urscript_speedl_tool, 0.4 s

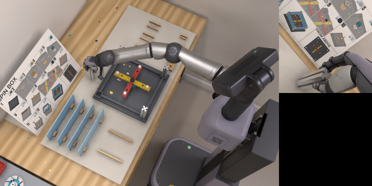R -149 1508 802, 0 100 0, -91 0 41, 20, tips 13 22 105, 20 55 106, 6 55 106, -9 34 55. Base. Camera 1608, 6 91 41, 100 -6 0

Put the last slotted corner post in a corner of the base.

speedl(in_tool([0.002, -0.003, -0.025, 0.00, 0.00, 0.00]), a=5)
rq_move(245)
set_thumb([0.004, 0.038, -0.017])
set_index([-0.002, -0.025, -0.010])
set_middle([-0.001, -0.021, -0.009])
set_ring([0.000, 0.000, -0.006])
set_base([0.000, 0.000, 0.000])
